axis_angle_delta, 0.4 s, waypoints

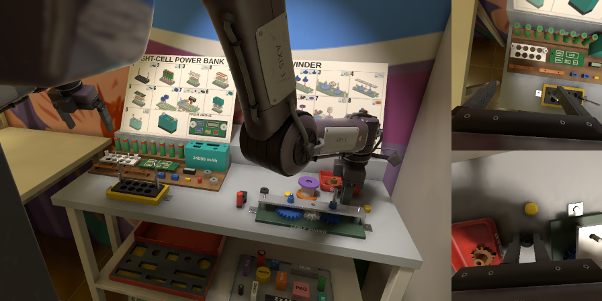R 432 -499 14, 0 0 -100, -99 12 0, 22. L 409 217 184, 34 0 -94, 0 -100 0, 110. Base. Camera -238 -291 457, 89 16 -43, 19 -98 1

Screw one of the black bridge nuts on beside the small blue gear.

right position: -1.1 -0.1 4.6; rotation: 0.04 0.01 1.00 7.5; gripper: 0.0
left position: 0.0 0.0 0.0
